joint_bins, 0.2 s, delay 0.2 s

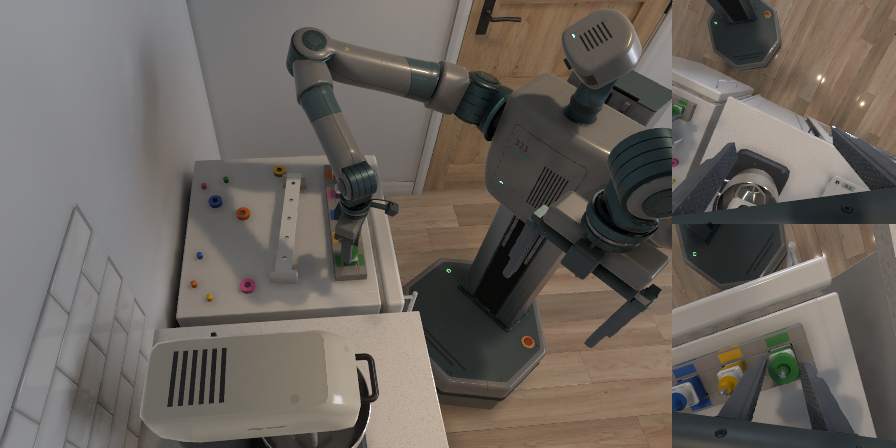R joints 110 44 -117 124 -85 72 -42, 498 -211 929, 0 0 -100, 88 48 0, 46. L joints 146 32 -114 82 -46 106 -135, 538 235 1351, 0 0 -100, 0 100 0, 128. Torso joints 676. Base. Camera 993 278 1940, -41 -45 -79, -77 64 3

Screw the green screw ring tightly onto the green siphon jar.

129 128 127 128 128 127 195 57 128 128 128 128 128 128 128 255 128 128 128 128
